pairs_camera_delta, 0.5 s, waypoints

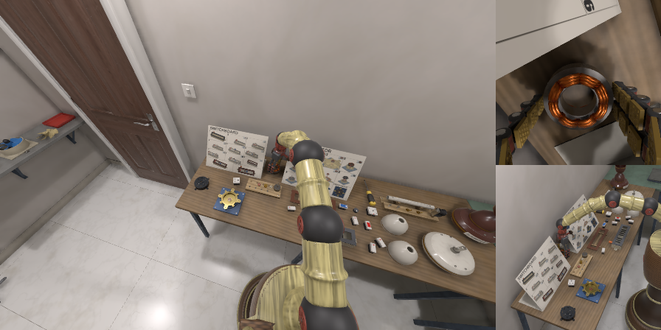R 192 15 1184, -5 61 79, -67 57 -48, 89. Base. Camera 958, 0 -64 -77

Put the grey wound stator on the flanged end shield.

position x=-20 y=+0 z=-74 rotation rx=-0.1 ry=-0.3 rz=-0.5 grip=-9 | base forward=+0 left=+0 turn_left=+0.0
